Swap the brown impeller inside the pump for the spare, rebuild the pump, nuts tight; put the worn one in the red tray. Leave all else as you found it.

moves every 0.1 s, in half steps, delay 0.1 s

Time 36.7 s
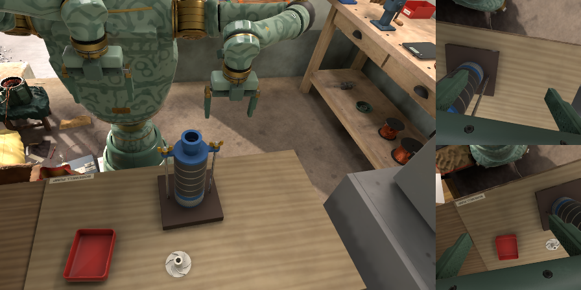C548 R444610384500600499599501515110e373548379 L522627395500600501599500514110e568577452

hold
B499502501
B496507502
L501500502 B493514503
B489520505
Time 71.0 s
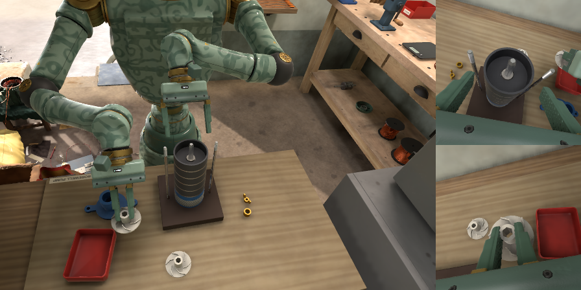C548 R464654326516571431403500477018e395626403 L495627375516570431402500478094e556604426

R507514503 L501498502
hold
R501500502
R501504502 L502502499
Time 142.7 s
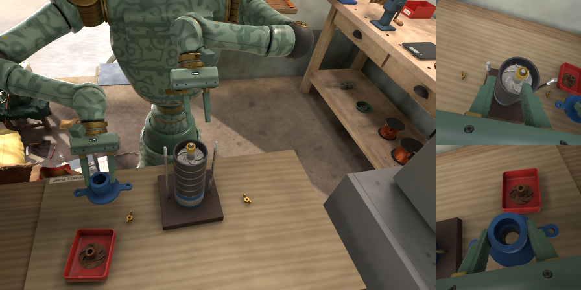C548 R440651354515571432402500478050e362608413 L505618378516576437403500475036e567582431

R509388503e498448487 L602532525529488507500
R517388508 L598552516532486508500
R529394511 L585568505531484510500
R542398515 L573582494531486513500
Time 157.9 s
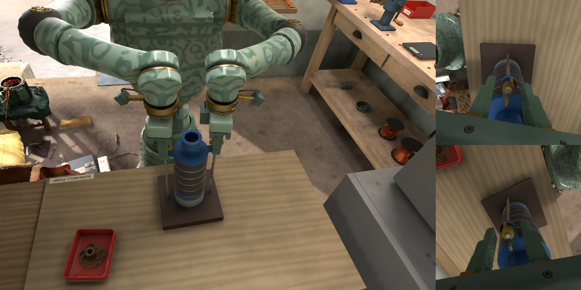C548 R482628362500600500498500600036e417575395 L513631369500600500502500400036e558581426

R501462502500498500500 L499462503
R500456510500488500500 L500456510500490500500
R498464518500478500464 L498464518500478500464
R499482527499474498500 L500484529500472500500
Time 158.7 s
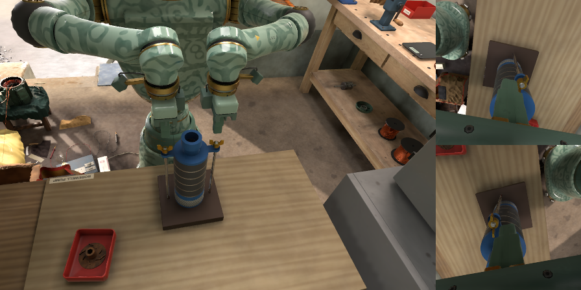C548 R482621368500600500478500597000e415571396 L513624375500600499522499402000e562574429

R503522498 L502524499
R517516493 L517516493
R533506485 L532504483
R531500467 L531498467
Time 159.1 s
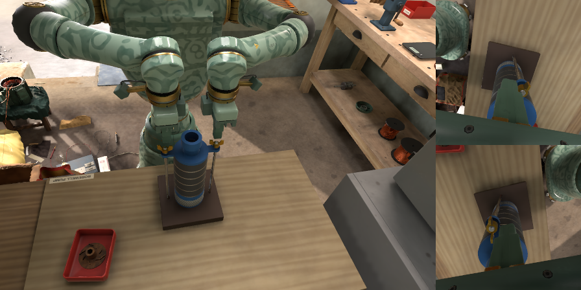C548 R484625367500600500478500598000e419573395 L515628374501600500522500402000e563577429

R516500453 L516498453
R489500452 L491498451500500500500
R466502460 L466500460
R452500482 L451500485
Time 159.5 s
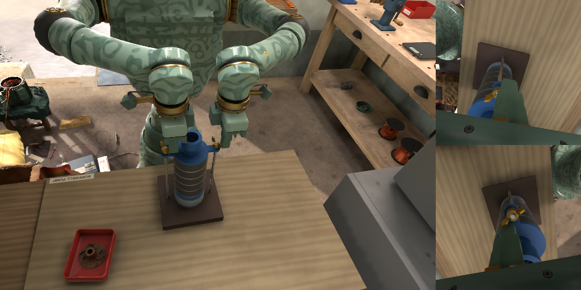C548 R487625359500600500478500597000e424575396 L517628366500600501522501402000e557578427

R446498505 L445500508
R458498531 L458500531
R479498548 L480500550
R507498553 L507500553e546486517
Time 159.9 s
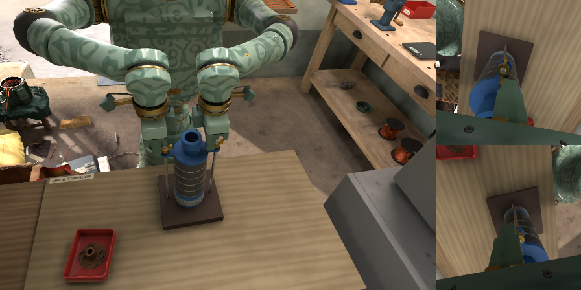C548 R477625360501600499478501598000e412574395 L507628367500600500522500402000e554577426

R530498547 L530498545
R547498524 L546498522
R554500497 L554500497
R544500472 L546500471
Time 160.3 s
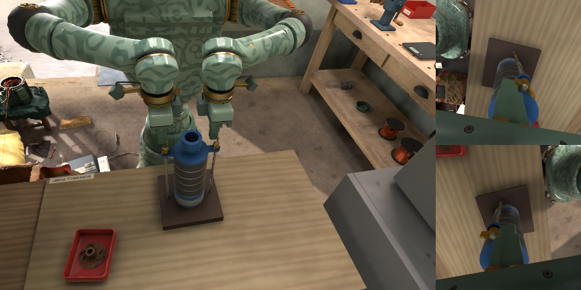C548 R481625367500600499478501598000e415573395 L512628374500600499521499402000e561576429

R523500455 L525498454
R495500450 L495498450
R472502456 L472500456
R454500478 L454500478
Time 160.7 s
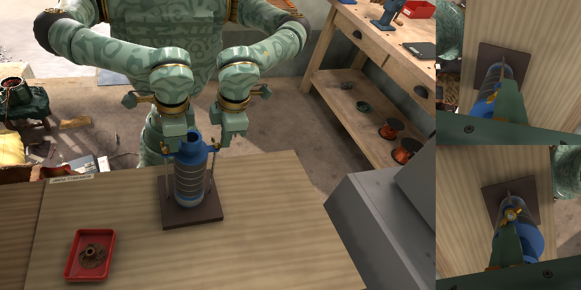C548 R487625360500600500478500597000e424576395 L517628367500600501522501402000e558578427

R445498501 L446500503
R455498526 L453498527
R473500545 L473500545
R501500552 L503500554
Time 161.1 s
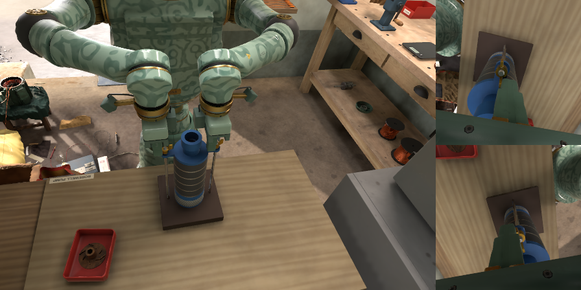C548 R478626359501600500478500598000e415576394 L508628366500600500522500402000e551577425

R524498549 L525498548
R543498529 L544498526
R553500503 L553500503
R549500479 L548500477
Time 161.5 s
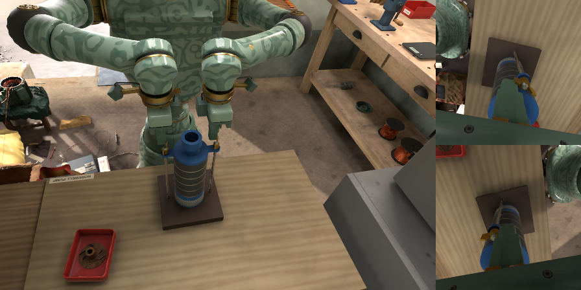C548 R482626367500600499478501598000e417574395 L513628374500600500521500402000e563577429

R531500460 L530500458
R501500451 L500500450
R475500452 L476500451
R457500471 L458500473
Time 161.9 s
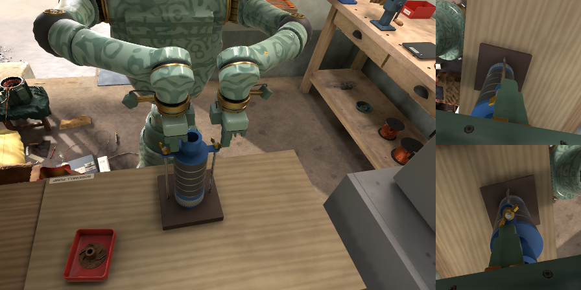C548 R487626359500600500478500597000e424576395 L517628366500600501522501402000e555578426

R446500495 L447498497
R452500523e438488498 L452498523
R468498541 L466500542
R494498552 L497500553
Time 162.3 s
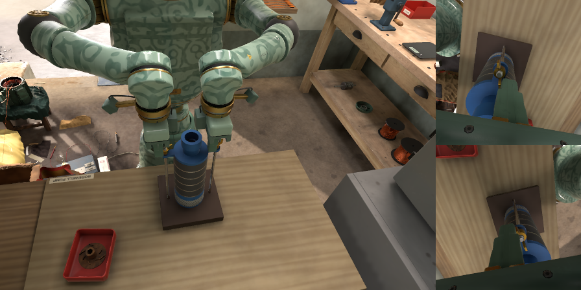C548 R478626358500600500478500598000e415576394 L509629365500600500522500402000e551578425

R520498551 L520500551
R541498532 L540498531
R553498510 L552498508
R549500484 L550500481
